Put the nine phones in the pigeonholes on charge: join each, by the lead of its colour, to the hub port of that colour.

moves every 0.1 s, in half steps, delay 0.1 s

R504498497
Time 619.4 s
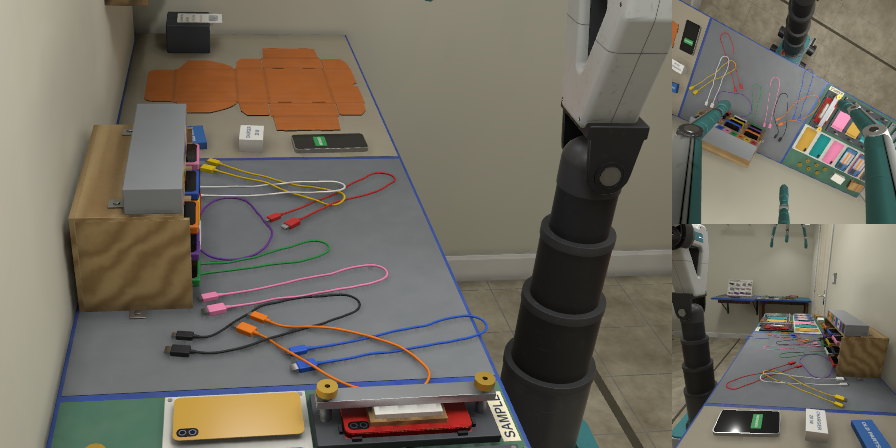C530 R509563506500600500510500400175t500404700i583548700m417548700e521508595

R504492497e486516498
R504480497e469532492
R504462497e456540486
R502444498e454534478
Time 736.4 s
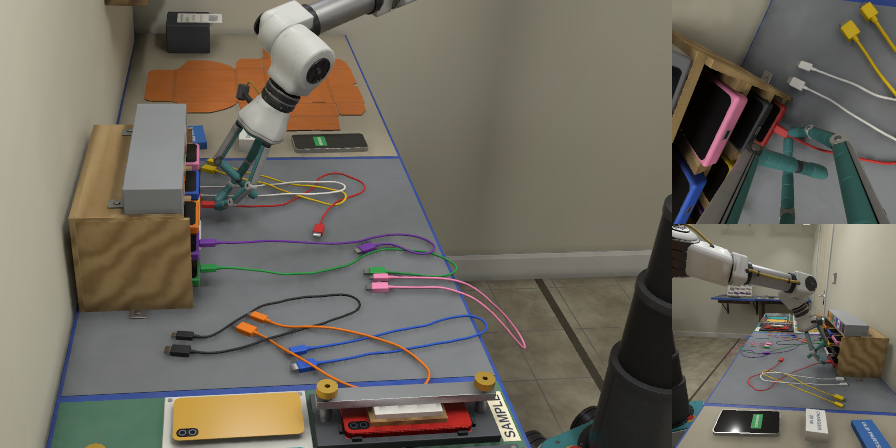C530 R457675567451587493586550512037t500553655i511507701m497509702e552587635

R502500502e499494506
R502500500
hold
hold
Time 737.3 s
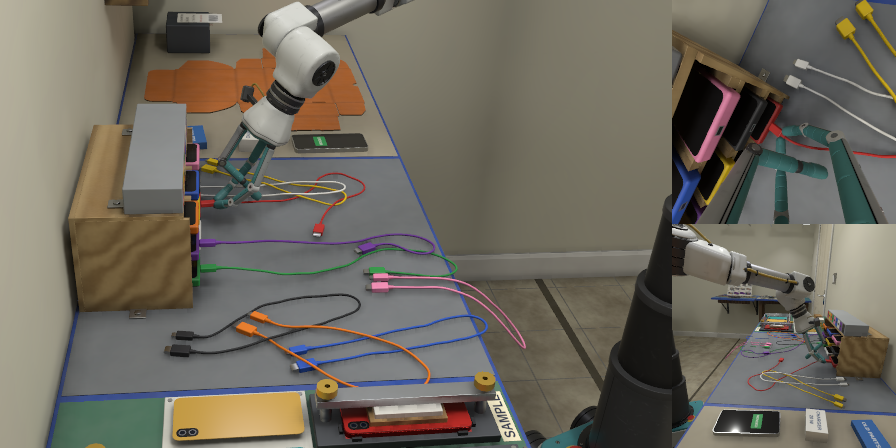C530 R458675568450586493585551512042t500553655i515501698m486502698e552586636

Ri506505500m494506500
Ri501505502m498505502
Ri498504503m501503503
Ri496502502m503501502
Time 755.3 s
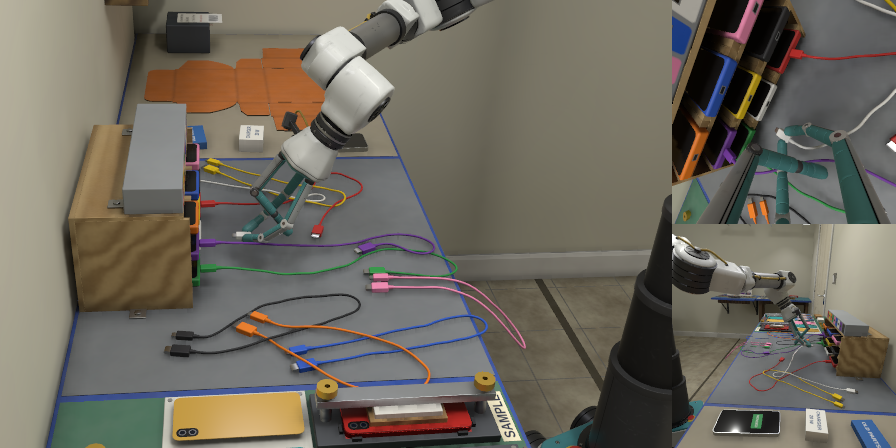C530 R471673538443582497582557505036t500553655i510501698m490503699e552597620

R461510526497488496500
R471506520498488498500
R480504515498490498500
R488502512500492498500
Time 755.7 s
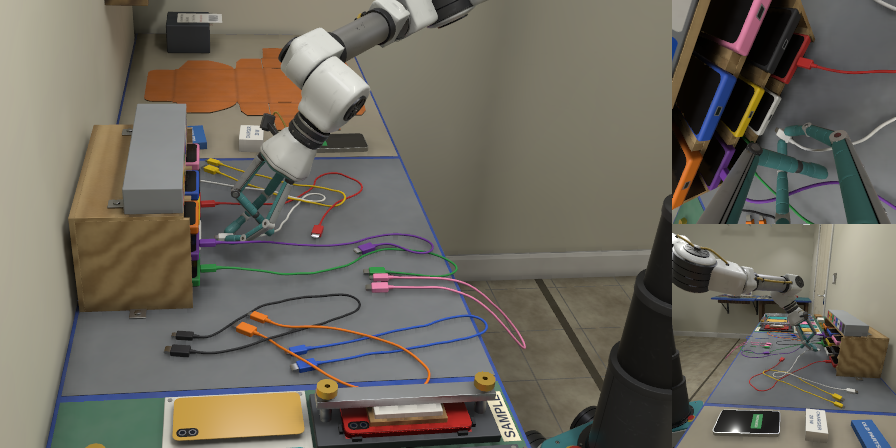C530 R465675541445583493582556510036t500553655i510501698m490503699e552596622

hold
R498498502500496500500
R502498500
R502498500
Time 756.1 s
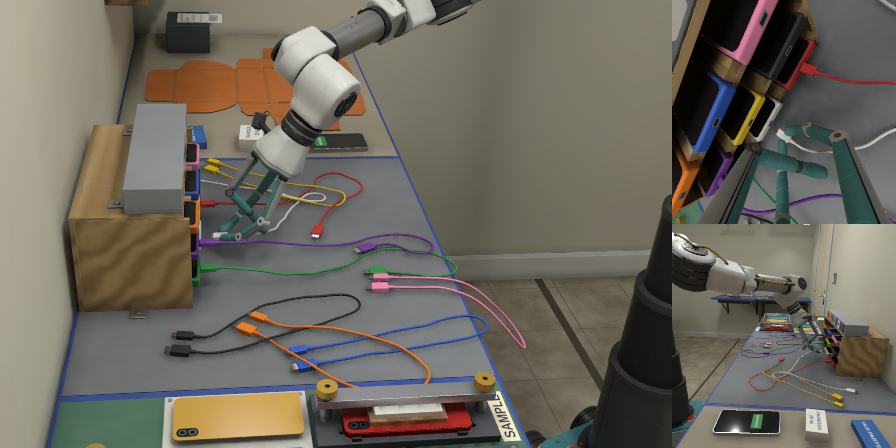C530 R464676542446583491583555512036t500553655i510501698m490503699e552595622

R504498499500500500500
hold
hold
hold
R500494500494506499500
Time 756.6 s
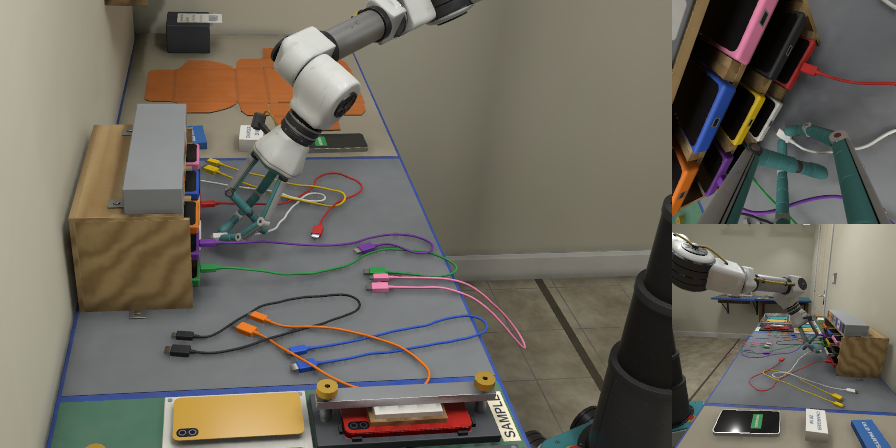C530 R464676542446583491582555512036t500553655i510501698m490503699e552595622

R496492501490512499500
R492494501490512499500
R492494499494508499500
R493496497
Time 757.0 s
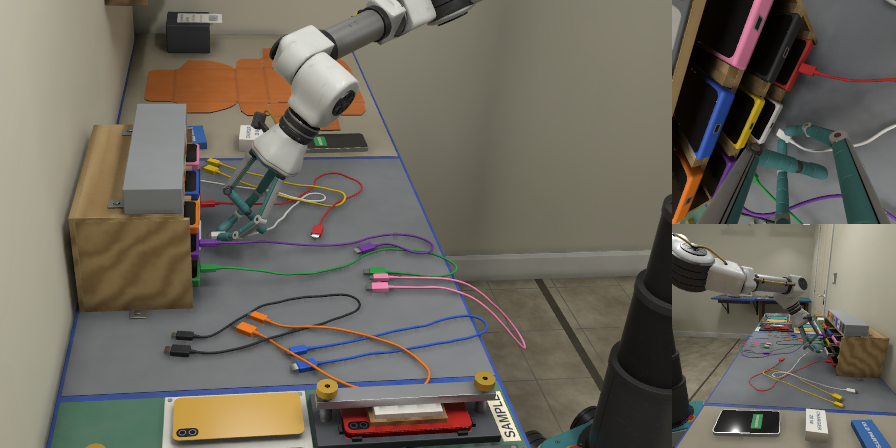C530 R463676542445583490583555506036t500553655i510501698m490503699e552596623

R493496497
R496496499
R496496499
R496496499
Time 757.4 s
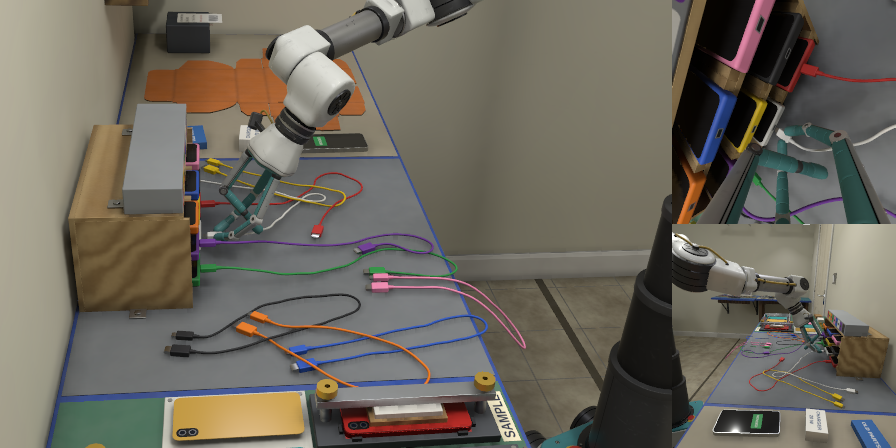C530 R462676542446583490583555505036t500553655i510501698m490503699e552596622

R493496497
R493496497
R492496497
R492496499
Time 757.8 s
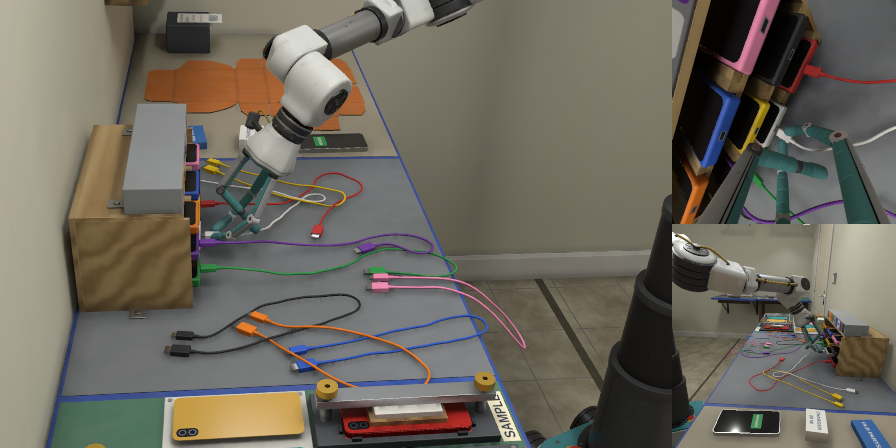C530 R460675542446583490584555505036t500553655i511502698m490503699e551596621

R492496497
hold
hold
R496496499
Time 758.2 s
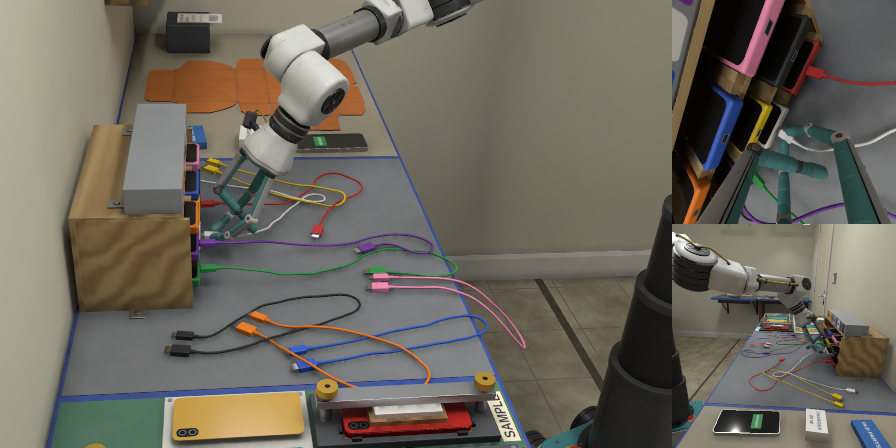C530 R460675542446584490584555505037t500553655i511504698m491506699e551595620

hold
hold
hold
hold
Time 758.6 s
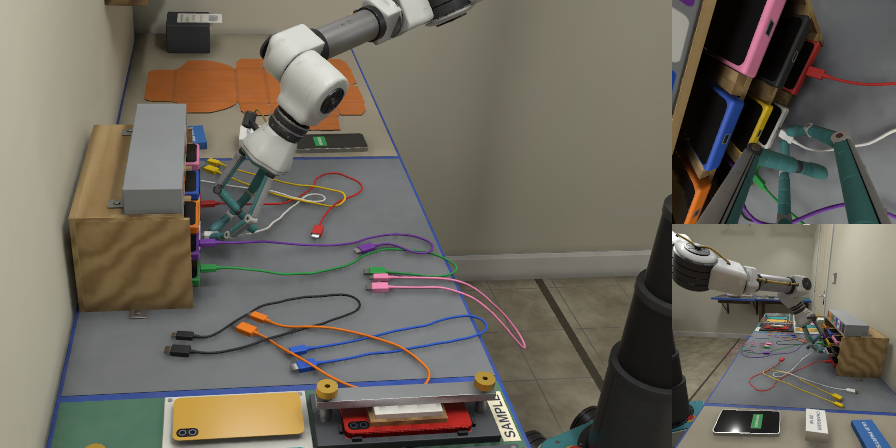C530 R459675542446584490584555505038t500553655i511504698m491506699e551595620

R498496498
R495494497
R493494497
R491492495
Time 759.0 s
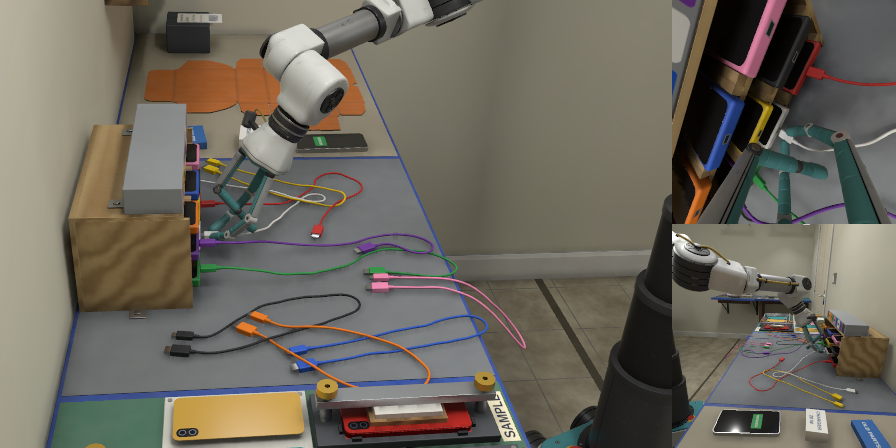C530 R459675542446584490584555505038t500553655i511504698m491507699e551595620

R489494496
R489494496
R489496496
R487494496
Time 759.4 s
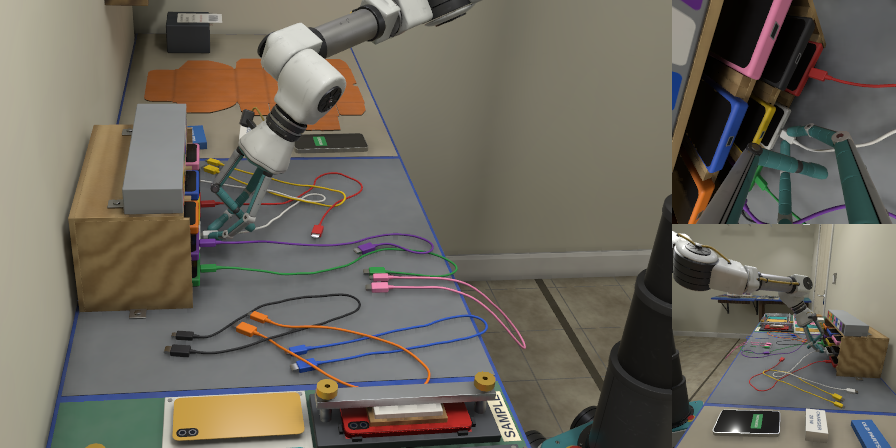C530 R458675542446584490584554505039t500553655i512505698m491508699e550595619

R487496496
R485496496
hold
hold
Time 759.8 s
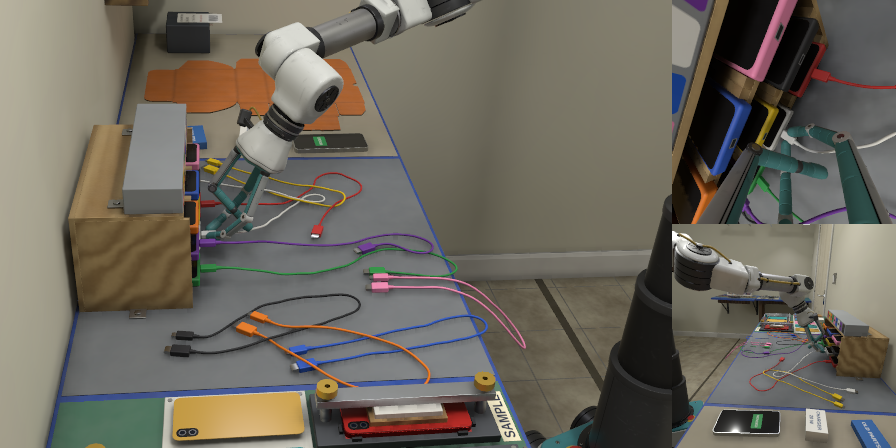C530 R457674542446584490584554505039t500553655i512506698m491508699e550595619

hold
R493496497
hold
hold
Ri507504500m493504500
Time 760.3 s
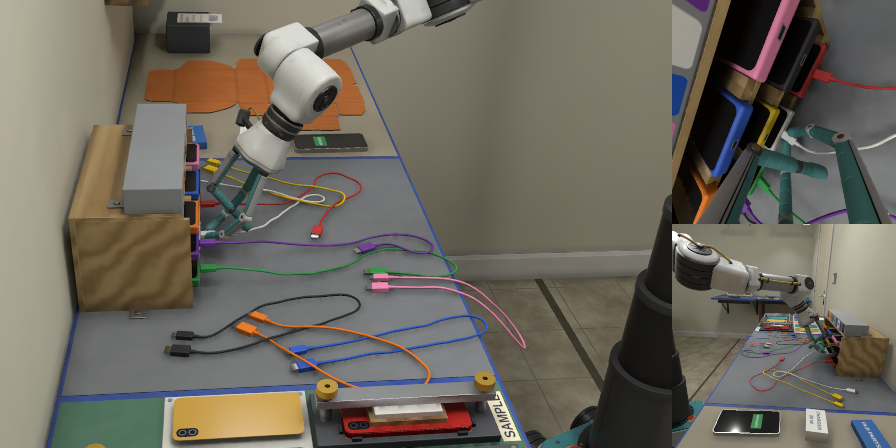C530 R457674542446584490584554505039t500553655i511506698m491509699e550595618

Ri510506500m490506500
Ri513507500m487507500
Ri504502500m496501500
Ri496498501m503496501
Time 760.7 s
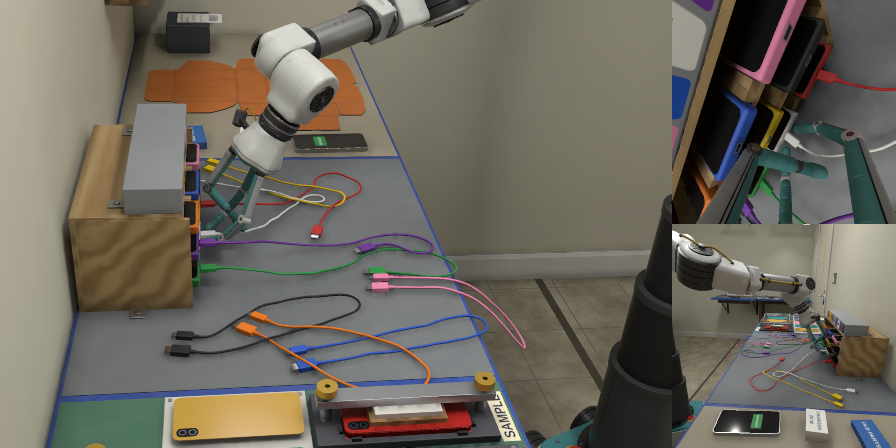C530 R456674541446583490584555505057t500553655i523513698m480515699e550595618

Ri493496501m505495501
Rm503496501
Rm502498500
hold
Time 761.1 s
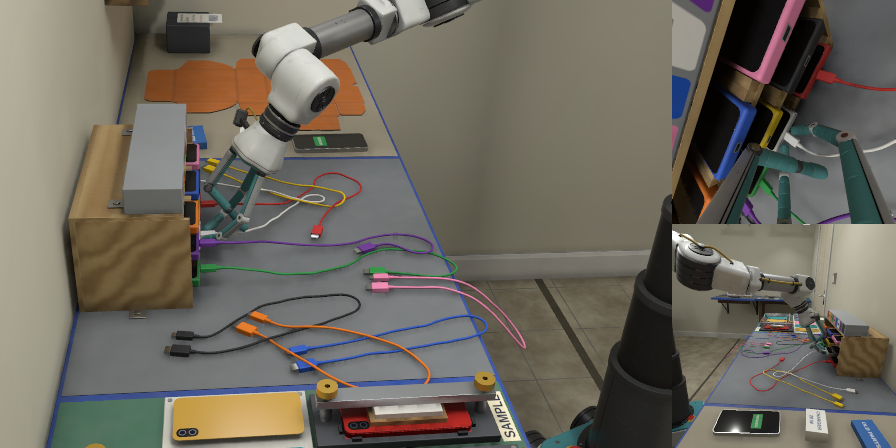C530 R456674541446583490583555505046t500553655i516509699m485509700e550595618

hold
hold
hold
R502498500
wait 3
R508494501
R512490502
R523486505
R535478505
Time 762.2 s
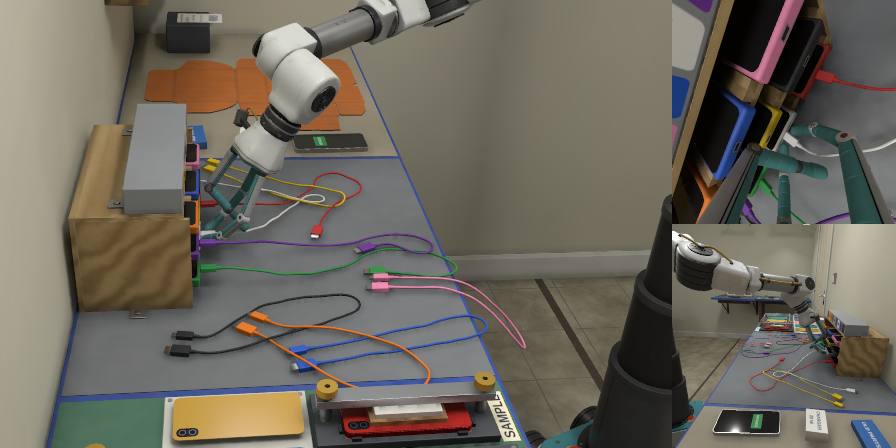C530 R456674541446583490583555505046t500553655i516509699m485509700e550595618

R561466513500502500500
R581454527500504500500
R591454555502512500500
R589462582502518502500
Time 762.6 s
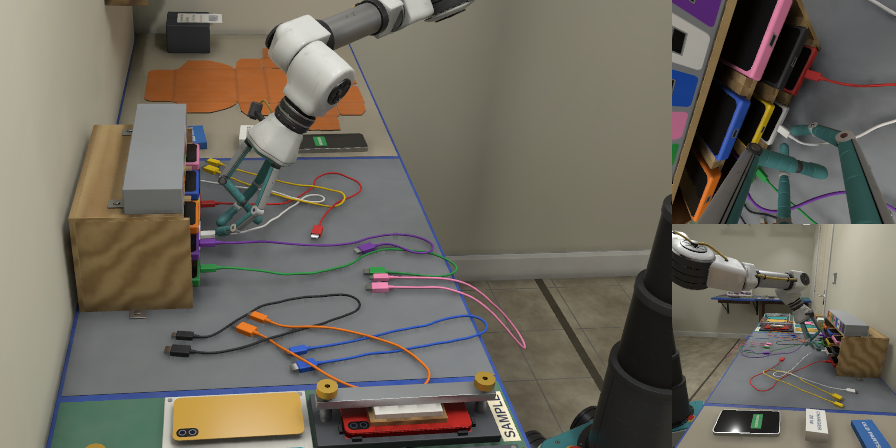C530 R465670544445583490583555504046t500553655i516509699m485509700e552593628

R578472606504524501500
R568480617504528501500
R561484625504530499500
R559486627504532499500
